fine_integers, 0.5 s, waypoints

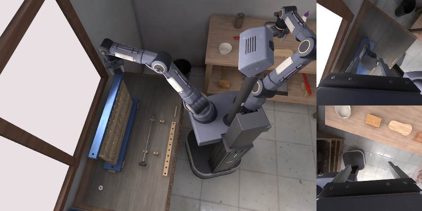R 355 -371 400, 0 0 -100, 0 -100 0, 110. L 367 633 425, 0 0 -100, 6 -100 0, 57. Base. Camera -492 437 1517, 46 0 -89, -19 -98 -9
35499,-37058,40025,-31414,1,29,11000,36685,63280,42527,31394,1003,20,5733,0,0,0

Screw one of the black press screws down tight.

35501,-37079,40021,-31406,1,15,11000,36655,63335,42537,25933,17744,-27,5833,-6,4,0
